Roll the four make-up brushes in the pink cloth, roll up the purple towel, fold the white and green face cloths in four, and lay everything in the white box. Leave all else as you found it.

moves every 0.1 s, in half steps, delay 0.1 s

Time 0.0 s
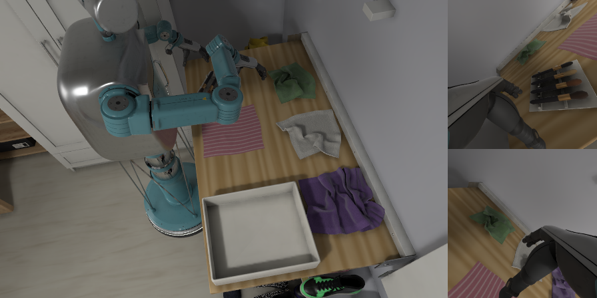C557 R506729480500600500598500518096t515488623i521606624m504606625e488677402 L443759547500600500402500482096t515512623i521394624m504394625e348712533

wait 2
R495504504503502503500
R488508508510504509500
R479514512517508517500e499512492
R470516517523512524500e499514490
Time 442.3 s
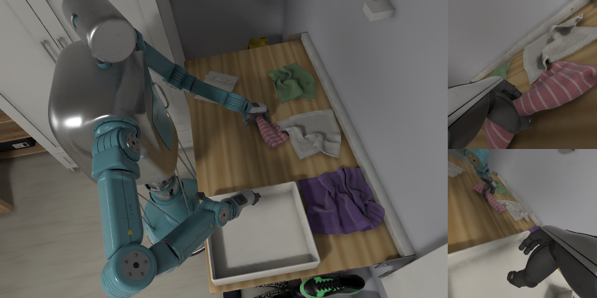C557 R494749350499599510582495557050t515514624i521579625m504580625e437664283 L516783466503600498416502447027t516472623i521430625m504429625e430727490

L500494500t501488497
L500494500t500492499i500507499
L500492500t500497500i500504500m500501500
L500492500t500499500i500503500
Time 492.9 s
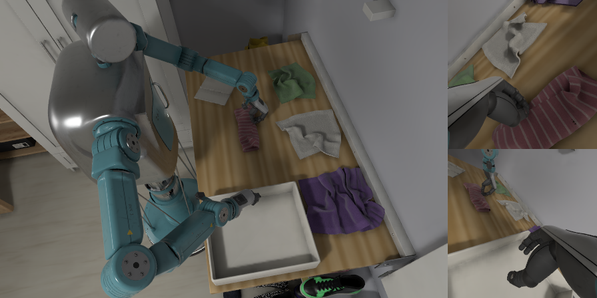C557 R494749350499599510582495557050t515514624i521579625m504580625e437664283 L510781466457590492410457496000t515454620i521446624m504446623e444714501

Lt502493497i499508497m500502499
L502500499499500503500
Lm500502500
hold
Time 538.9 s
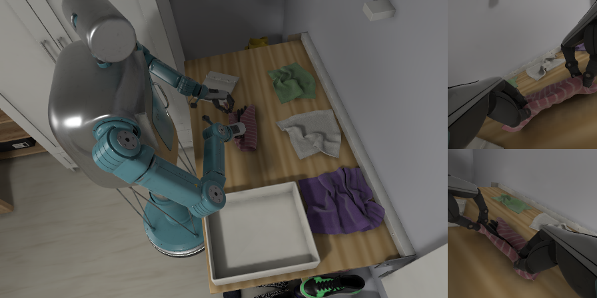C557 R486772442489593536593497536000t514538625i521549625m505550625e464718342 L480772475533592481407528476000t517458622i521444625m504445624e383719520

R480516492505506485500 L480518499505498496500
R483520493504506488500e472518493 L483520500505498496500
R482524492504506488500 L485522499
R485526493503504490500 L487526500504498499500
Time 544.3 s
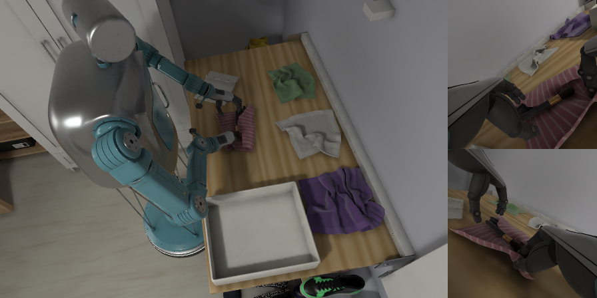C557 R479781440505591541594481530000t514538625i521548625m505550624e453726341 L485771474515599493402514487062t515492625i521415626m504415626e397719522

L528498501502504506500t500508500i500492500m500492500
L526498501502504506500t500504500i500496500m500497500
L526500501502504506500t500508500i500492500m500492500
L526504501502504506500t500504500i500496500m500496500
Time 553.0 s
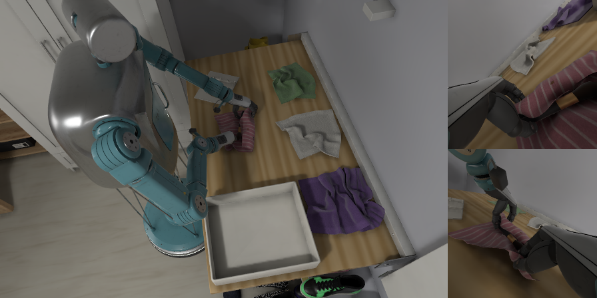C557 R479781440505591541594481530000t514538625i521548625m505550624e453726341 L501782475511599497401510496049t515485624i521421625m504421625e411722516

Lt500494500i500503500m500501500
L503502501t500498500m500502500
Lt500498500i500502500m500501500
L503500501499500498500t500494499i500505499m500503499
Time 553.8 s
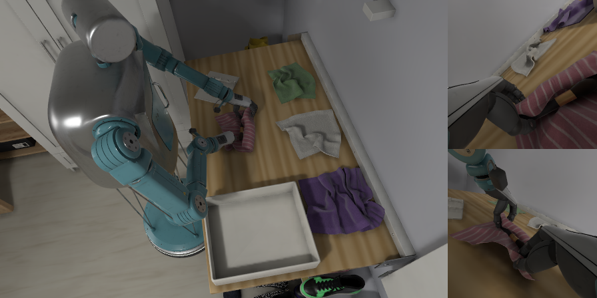C557 R479781440505591541594481530000t514538625i521548625m505550624e453726341 L502782476513599496401512496040t515480624i521426625m504425625e411722516

hold
Lm500502500
Lt500501500i500499500m500501500
hold
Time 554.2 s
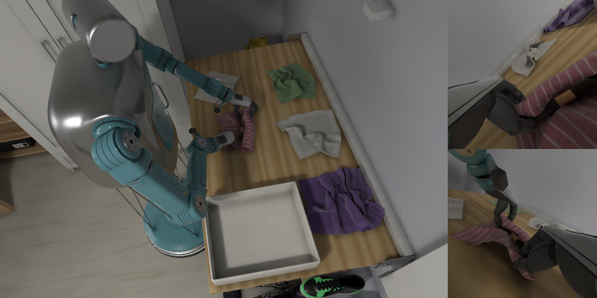C557 R479781440505591541594481530000t514538625i521548625m505550624e453726341 L502782476513599497401513496038t515480624i521427625m504426625e411722516

Li500498501
Lm500501501
L500502500t500498501
Li500501500
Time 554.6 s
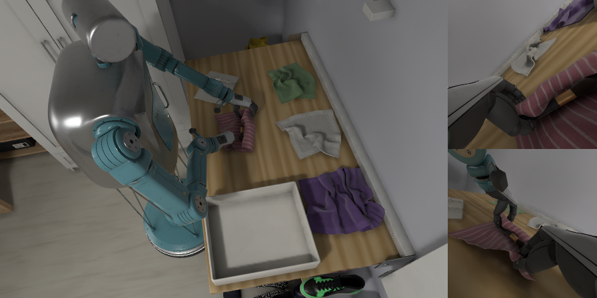C557 R479781440505591541594481530000t514538625i521548625m505550624e453726341 L502782476513599497401513496042t515482625i521425626m504426626e411722515

hold
Lt500497500
Li500502499m500501499
Lt500497499i500501499
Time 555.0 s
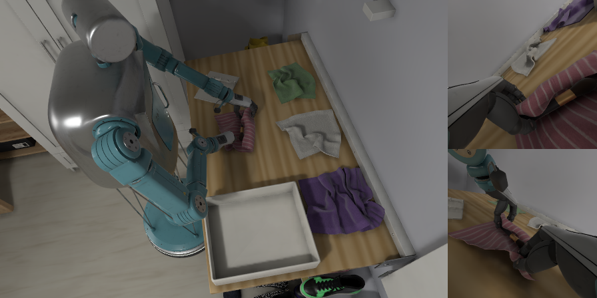C557 R479781440505591541594481530000t514538625i521548625m505550624e453726341 L502782476513599497401513496041t515482625i521425626m504426626e411722515

L500500500499500504500
L500500500498498507500t500499499i500499500m500499500
L500498500498498507500m500499500
L499498498499500504500t500501499i500498500m500497500
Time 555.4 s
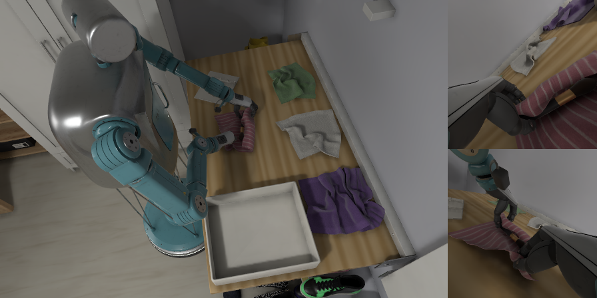C557 R479781440505591541594481530000t514538625i521548625m505550624e453726341 L501782476509600496401509495041t515481624i521425625m504425625e412722516

Li500498500m500497500
L500500500501500502500t500503500i500497500m500497500
L500498500t500504500m500498500
L500498500499500503500t500504501i500498500m500498500
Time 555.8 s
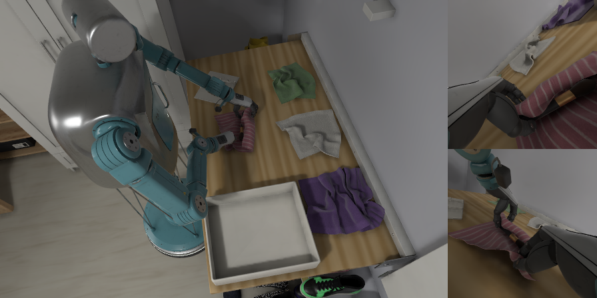C557 R479781440505591541594481530000t514538625i521548625m505550624e453726341 L501782475508600497400507496048t515484624i521422625m504421625e413722516

Li500498500m500498500
Lt500503500i500497500m500498500
hold
Lt500501500m500499500
hold
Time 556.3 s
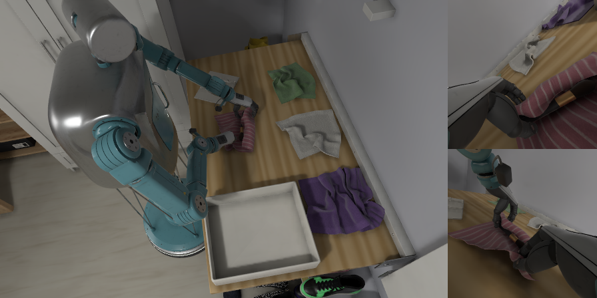C557 R479781440505591541594481530000t514538625i521548625m505550624e453726341 L501782475507600496400507496053t515487624i521419625m504419625e413722516

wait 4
L500498500t500503500i500498500m500497500
L498494501502500499500
L498488501t500506500i500494500m500494500
L497484499501500497500t500502500i500498500m500498500
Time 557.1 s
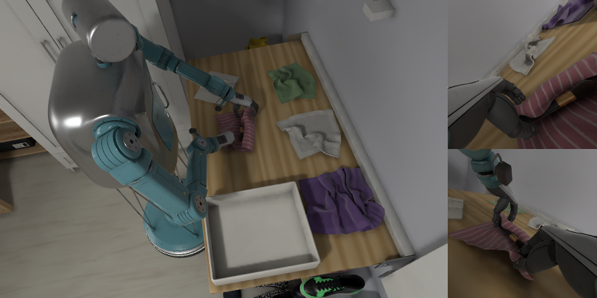C557 R479781440505591541594481530000t514538625i521548625m505550624e453726341 L501780476507600497400507496059t515490624i521416625m504416625e413721516

L498480501t500504500i500495500m500496500
L496480501t500502500i500498500m500498500
L494474502
L490472501498498501500t501500500i500501500m501500500
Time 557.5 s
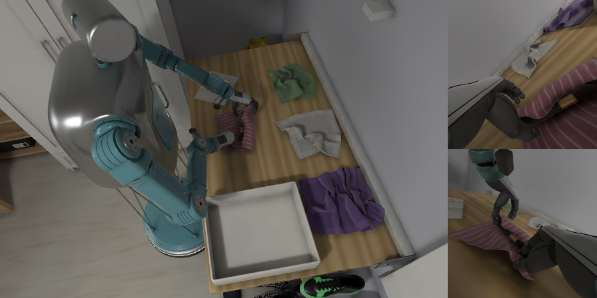C557 R479781440505591541594481530000t514538625i521548625m505550624e453726341 L500776476508600497400508496066t515493625i521413625m504413625e412720518

L485472501497496503500t501495500i500504500m500502500
L480478503496494501500t500498500i500503500
L470486504497494497500m500501500
L457496505497494492500t500495500i500504500m500503500
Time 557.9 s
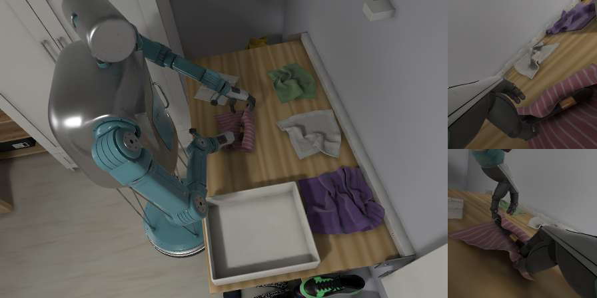C557 R480781440505591541594481530000t514538625i521548625m505550624e453726341 L496771476508600495401508492061t515491625i521415625m504414625e408719520

L445500507497492486500t500496500i500505500m500505500e438496516
L435502508496492482500t500496500i500505500m500505500
L432502507497492480500t500496500i500505500m500505500
L436502504498492482500t500496500i500505500m500505500
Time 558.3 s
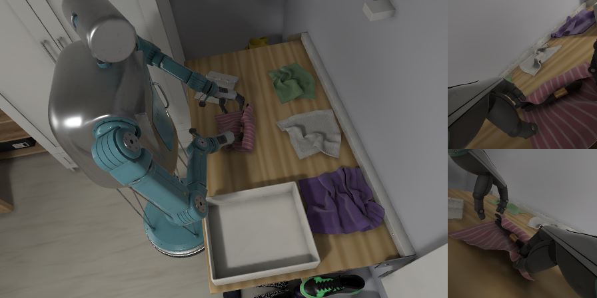C557 R479781440505591541594481530000t514538625i521548625m505550624e453726341 L484771478520598494403519486051t515487625i521421625m504419625e393718523

L441504502498494484500t500496500i500504500m500505500
L448506502499494485500t500496500i500504500m500505500
L452512502500494487500t500496500m500504500
L458518500500494489500t500498500m500501500
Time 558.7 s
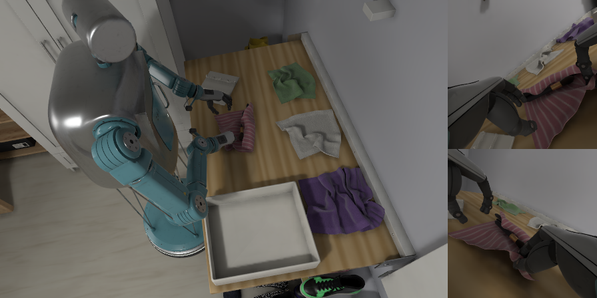C557 R479781440505591541594481530000t514538625i521548625m505550624e453726341 L473772478531595494406529481041t516482625i521426625m504425625e379717521

L466516499501496491500t500494499i500504499m500502499e463498486
L476512498500498494500t499500500i500501500m500501500
L487508500t500496499i500502500m500502500
Lt499500500i500499500
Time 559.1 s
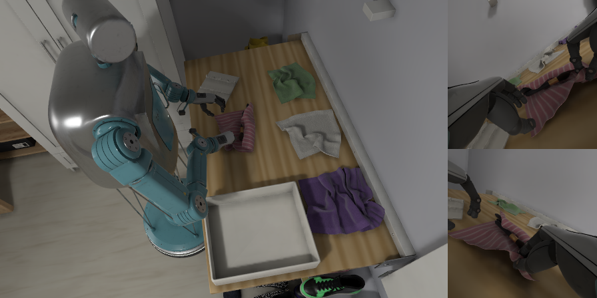C557 R479781440505591541594481530000t514538625i521548625m505550624e453726341 L467775478536593495408534480036t515479624i521428625m504427625e373717519

Lt500497500i500501500
Lt500501500i500499500
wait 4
L501502491497500499500
L502504482493500498500t500499500i500501500
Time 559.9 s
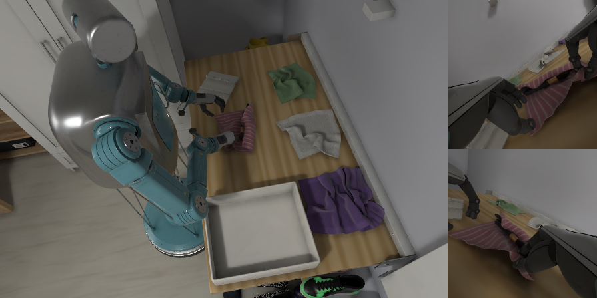C557 R479781440505591541594481530000t514538625i521548625m505550624e453726341 L468775477536593493408534479036t515479624i521428625m504428625e372717518

L504508471489498498500t500497500m500501500
L506510464486498497500t500499500
L506512464486500497500t500498500i500501500
L505512466488500496500t500501500
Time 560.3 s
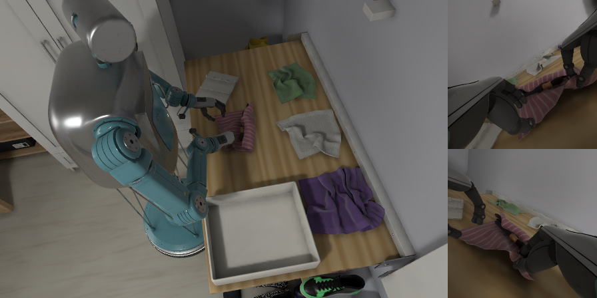C557 R479781440505591541594481530000t514538625i521548625m505550624e453726341 L469777469538591485409534476033t515477624i521429625m504429625e372720513

L506514470488500496500
L506514470488500496500
L508514474490498495500
L509514478490498497500
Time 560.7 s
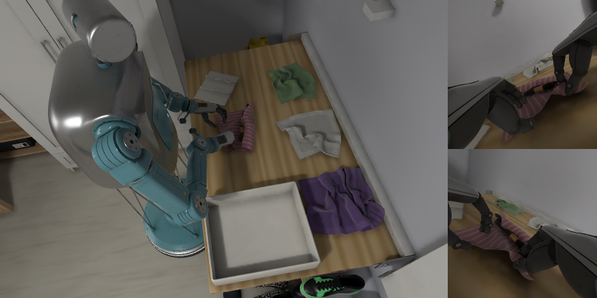C557 R479781440505591541594481530000t514538625i521548625m505550624e453726341 L471780463541588478411535472034t515478624i521429625m504429625e371724507

L510512481493500498500
L510510488495500498500
L511506494e511506496
L512504498
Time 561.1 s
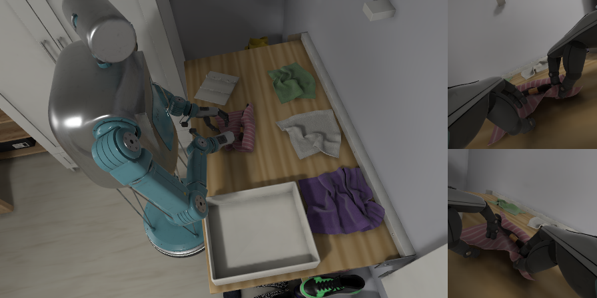C557 R479781440505591541594481530000t514538625i521548625m505550624e453726341 L473782461542587476411535471034t515478624i521429625m504429625e373726504

L513504500
L513502502
L513502502
L513502502t499500501
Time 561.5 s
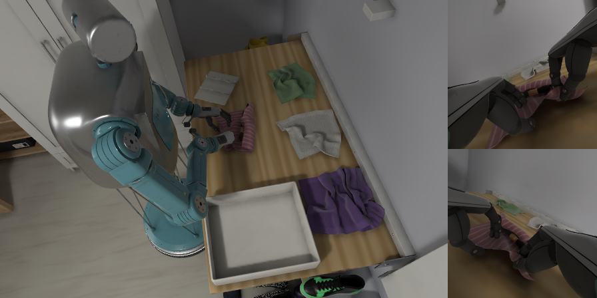C557 R479781440505591541594481530000t514538625i521548625m505550624e453726341 L475782461542587476411535471033t516477624i521429625m504429625e375726504

L511502502
L512502504t499501501
hold
L505504502
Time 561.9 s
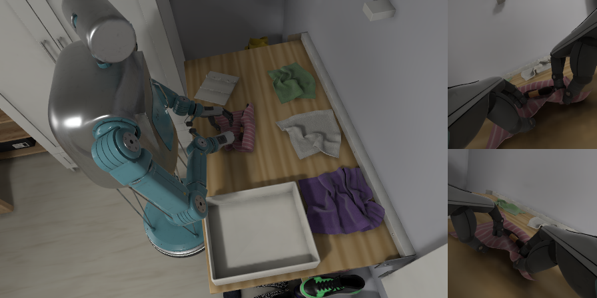C557 R479781440505591541594481530000t514538625i521548625m505550624e453726341 L477782461542587475411535471033t516477625i521429625m504429625e377727504

L505504502
hold
Lt498501500
hold
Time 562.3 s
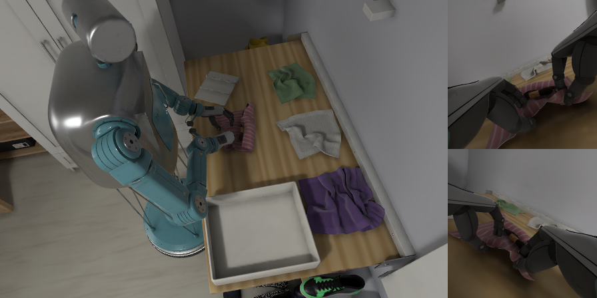C557 R479781440505591541594481530000t514538625i521548625m505550624e453726341 L478782462542587475411535471033t516477625i521429625m504429625e378727505

hold
L501502502
L501502504502500499500
L500500506504500499500
L500500511t497502499
L500500511504500501500
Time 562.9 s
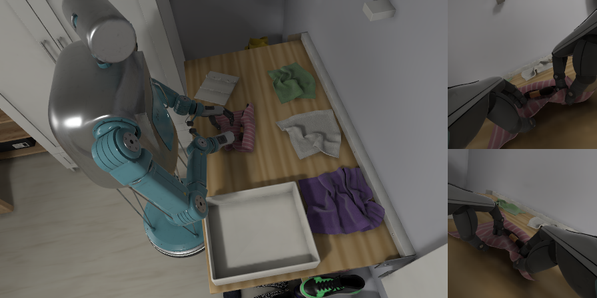C557 R479781440505591541594481530000t514538625i521548625m505550624e453726341 L478782463542588477411535471033t515478624i521429625m504429625e377727505

L498500513504500501500
L497498514504502501500t498502500
L497498516506502500500
L498498518506500500500t500500501
